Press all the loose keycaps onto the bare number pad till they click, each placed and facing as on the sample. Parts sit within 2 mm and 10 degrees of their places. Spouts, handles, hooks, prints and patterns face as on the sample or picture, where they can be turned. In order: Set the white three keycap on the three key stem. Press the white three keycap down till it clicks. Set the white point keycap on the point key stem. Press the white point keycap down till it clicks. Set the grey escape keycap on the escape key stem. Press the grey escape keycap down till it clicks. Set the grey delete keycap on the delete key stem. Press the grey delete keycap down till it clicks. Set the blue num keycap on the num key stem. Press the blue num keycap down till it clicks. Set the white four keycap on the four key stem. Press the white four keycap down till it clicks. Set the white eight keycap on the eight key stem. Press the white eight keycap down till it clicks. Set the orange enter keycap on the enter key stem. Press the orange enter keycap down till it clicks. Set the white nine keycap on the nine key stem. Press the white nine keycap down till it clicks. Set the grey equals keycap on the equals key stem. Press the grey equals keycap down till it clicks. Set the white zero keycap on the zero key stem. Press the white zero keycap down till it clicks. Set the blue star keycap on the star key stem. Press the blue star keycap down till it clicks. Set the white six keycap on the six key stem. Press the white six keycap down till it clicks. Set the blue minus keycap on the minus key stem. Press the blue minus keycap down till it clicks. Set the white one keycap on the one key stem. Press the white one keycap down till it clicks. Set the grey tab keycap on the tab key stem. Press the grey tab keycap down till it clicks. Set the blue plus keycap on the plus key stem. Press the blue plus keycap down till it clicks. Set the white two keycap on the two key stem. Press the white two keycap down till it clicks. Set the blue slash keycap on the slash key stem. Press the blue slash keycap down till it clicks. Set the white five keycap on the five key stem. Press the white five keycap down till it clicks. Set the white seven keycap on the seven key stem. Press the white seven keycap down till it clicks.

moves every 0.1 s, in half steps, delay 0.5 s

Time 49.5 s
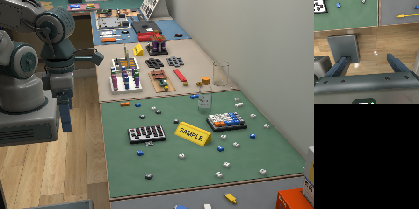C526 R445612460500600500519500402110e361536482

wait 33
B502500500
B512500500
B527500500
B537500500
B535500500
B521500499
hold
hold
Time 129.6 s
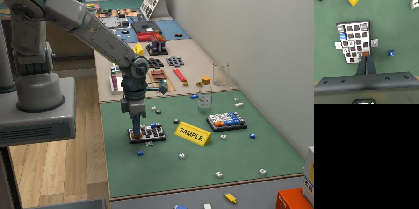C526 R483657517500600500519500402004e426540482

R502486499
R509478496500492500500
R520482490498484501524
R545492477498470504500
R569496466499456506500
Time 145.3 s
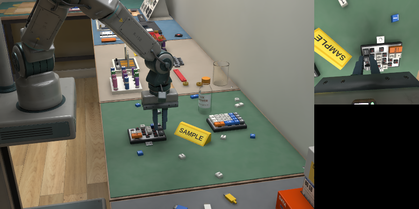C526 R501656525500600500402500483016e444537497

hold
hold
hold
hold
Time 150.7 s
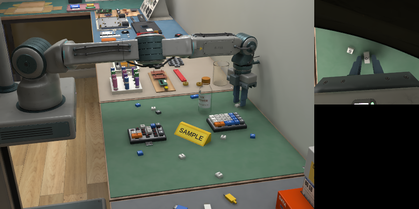C526 R576661578500600500552500414027e494596548

hold
hold
R498490501
R499478498
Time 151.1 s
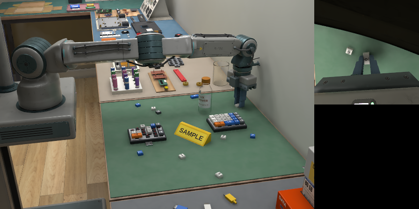C526 R576662578501600500552500414016e494596548

R497466490500506500500
R492462476500512500500
R483468450500524500500
R473476426501536502500
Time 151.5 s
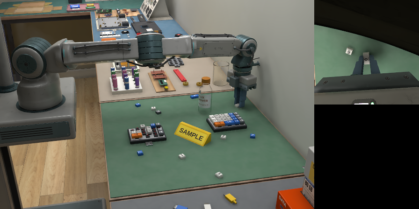C526 R576662578500600500552500414016e494596548

R454486404501550502500e471460380
R436494393500558500500
R418498396500560500500
R407498407501562502500
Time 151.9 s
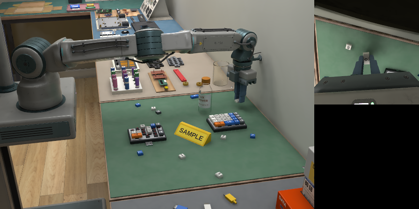C526 R575655575501600500546499411016e493592544

R394500424501562502500
R384500437501562502500
R376500450501562502500
R372500461501562502500
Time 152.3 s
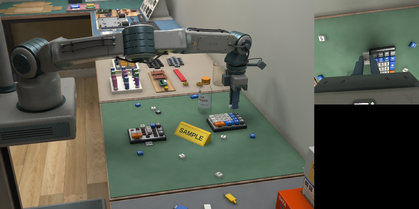C526 R567653557501600499516499401016e487582520

R370500472501562502500
R369498480501562502500
R369498485501562502500
R369498487498562501500e416430495
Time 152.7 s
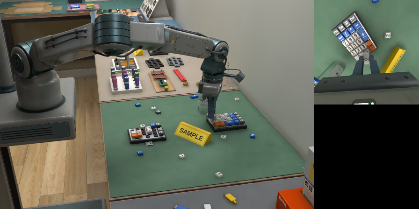C526 R542653538501600500465500406016e471569497

R372498488498560501500e419432505
R379500487501558502500
R400506489501548502500
R424510489501536502500
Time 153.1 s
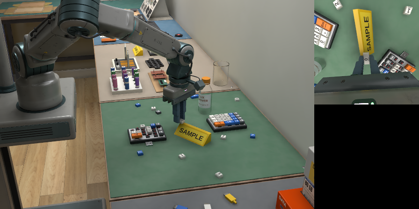C526 R514653532501600500427501431016e453553488

R455510493500522500500
R476508495500512500500
hold
hold
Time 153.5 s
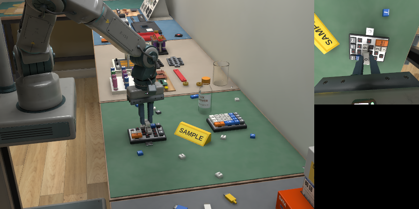C526 R490653529500600500407500464016e435539489

hold
hold
R500506500500498500500
R500512500500496500500
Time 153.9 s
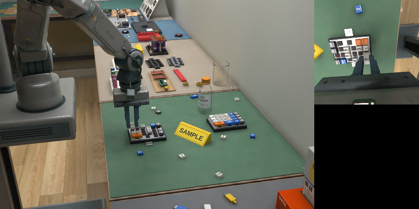C526 R479655528500600500401500483016e429533491

R500514500
R498510501
R498506501
hold
hold
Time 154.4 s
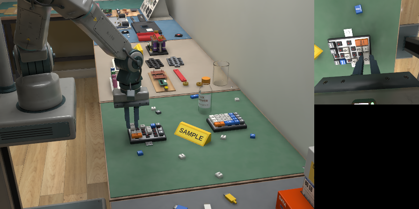C526 R479656528500600500402500482016e429534491

R500500500500500500510
R500500500500500500505
hold
hold
R500496500
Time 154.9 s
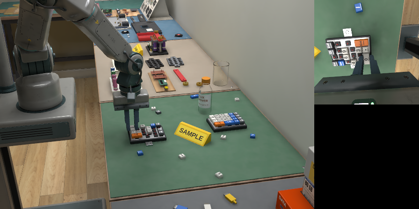C526 R479658528500600500402500481016e431535490

R500488500
R500486500
R500488500
R500494500500500500486
hold
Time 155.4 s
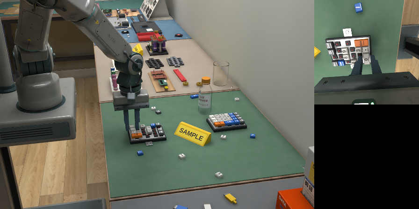C526 R479658528500600500402500481021e431535490

R500500500
hold
R500504500
R500514500
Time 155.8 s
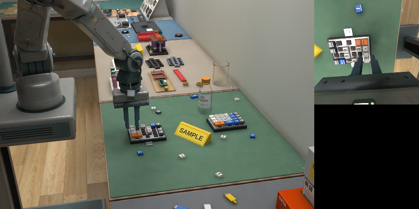C526 R478656528500600500402500481021e429534491

R500522500
R501528502
R500534500
hold
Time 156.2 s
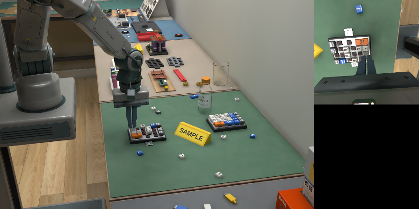C526 R479655528500600500402500481004e429533491

R500534500
hold
hold
R500508500
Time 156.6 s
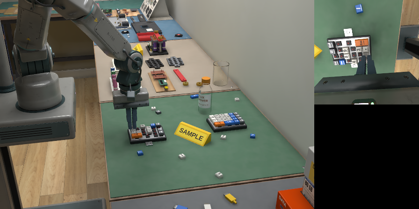C526 R479657528501600499402501481004e431534491

R501486502
R500478510500498500500
R499482523500496500524
R502492546500490500500
R503496568500486500500
R502496590500482500500
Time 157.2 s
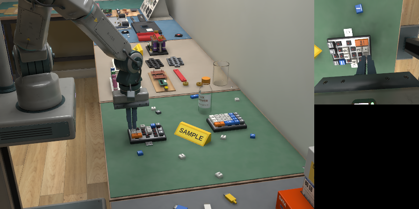C526 R479657528501600499402501481004e430534491

R502498608500478500500
R503500615500476500500
R504500616500476500500
R503500612501476502500
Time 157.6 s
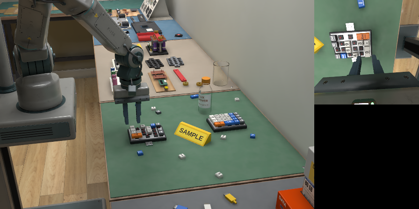C526 R479653533500600500403500478028e431532494

R503504605501478502500
R502518588502482499500
R503532568502486499500
R502530540500490500500
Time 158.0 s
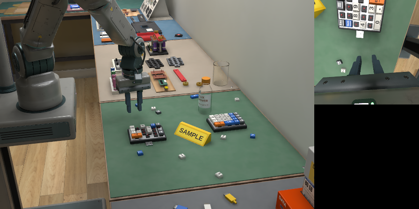C526 R479653555500600499407500463028e443532503

R501522519
R498510507
hold
R500500500
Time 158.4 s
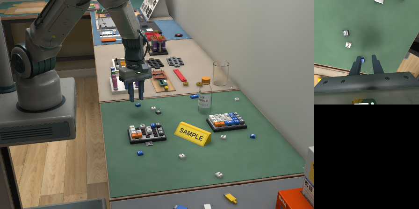C526 R480654577500600500414500448028e458536516

hold
R502502499
R503508498500498500500
R503516498
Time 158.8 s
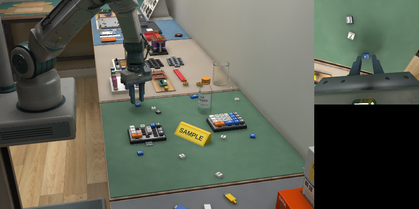C526 R480659583500600499417500445028e464540521

R502516499
R500512500
R500506500
R500502500500500500484
hold
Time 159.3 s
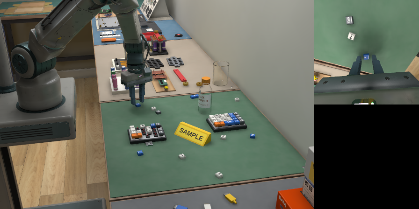C526 R480660582500600500417500444028e465540521

hold
hold
hold
R500490500500500500494
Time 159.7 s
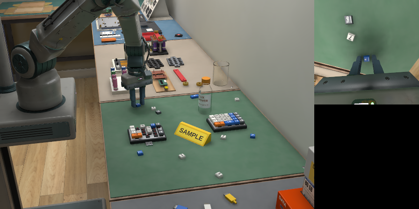C526 R480663582500600500417500444028e467542522

R500478497
R502468489500502500500
R507462475500504500500
R514466452500510500500
R522476429500516500500e454488442
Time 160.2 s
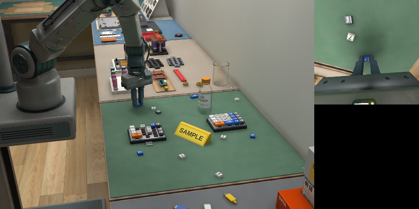C526 R480662582500600500417500444016e467542522

R529488404500520500500
R533496386500524500500
R535498379500526500500
R534500378500526500500
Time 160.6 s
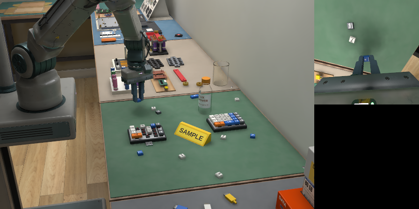C526 R481655579500600500416500446016e461538518

R532500382500524500500
R533502389500522500500
R528506407499520498500
R521510430499516498500
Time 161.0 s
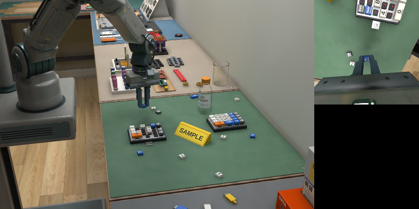C526 R488653557500600500408500460016e451536505

R512510456
R506508478498504501500
hold
R500502500
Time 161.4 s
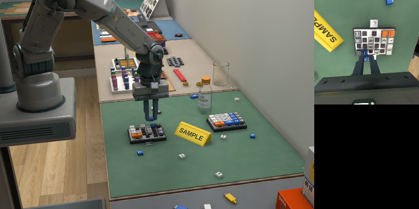C526 R494653535500600501403500475016e441538493

hold
hold
R500502500
hold
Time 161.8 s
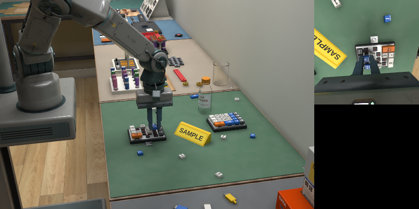C526 R497655524500600500402500482016e439541489

R500506500
R500508500
R500506500500498500500
hold
hold
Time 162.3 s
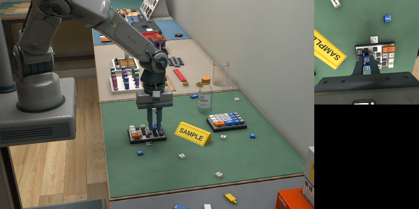C526 R497655524500600500402500483016e439541489

R500500500500500500510
R500500500500500500505
hold
hold
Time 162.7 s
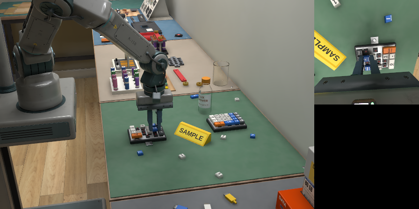C526 R497656524500600500402500482016e440541489

hold
hold
R500496500
R500492500500500500486
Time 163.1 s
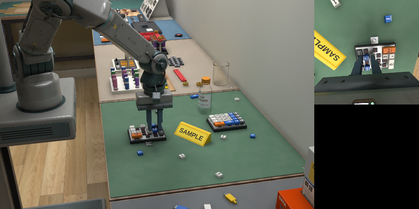C526 R497656524500600500402500482021e439541489

R500492500
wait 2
R500502500
R500510500
R500518500
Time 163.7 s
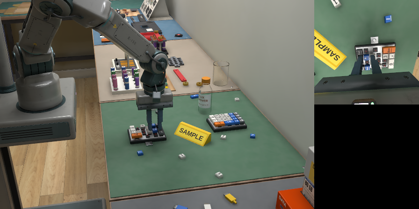C526 R497656524500600500402500482010e439541489

R500526500
R500536500
R500538500
hold
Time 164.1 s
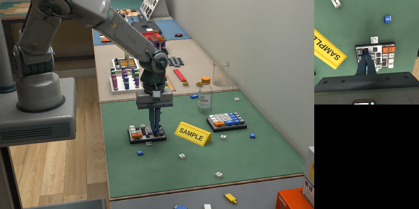C526 R497655524500600500402500482004e439541489

hold
R500510500
R500486500
R508478504
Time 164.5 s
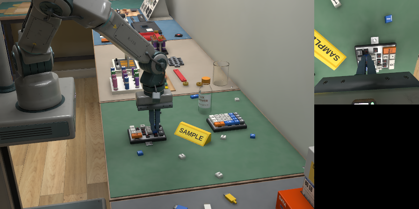C526 R497657524501600499402501482004e440541489

R522480509499498498524
R546492518499492498500
R569496526497488500500
R591496535494484499500
R608498542493478498500
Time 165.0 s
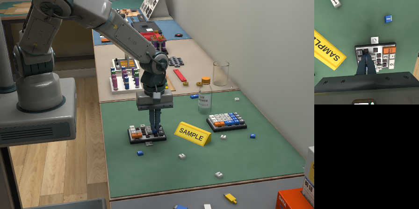C526 R497656524500600500402500482004e439541489

R615500545492472496500
R614500547492470496500
R612496551489466496500
R612494554488462494500
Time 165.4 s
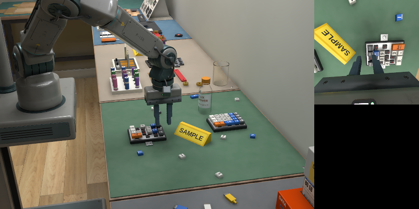C526 R506653528500600499403500477028e445543491

R608490559488456491500
R605488564489452488500
R599490574488448487500
R591496582489446486500
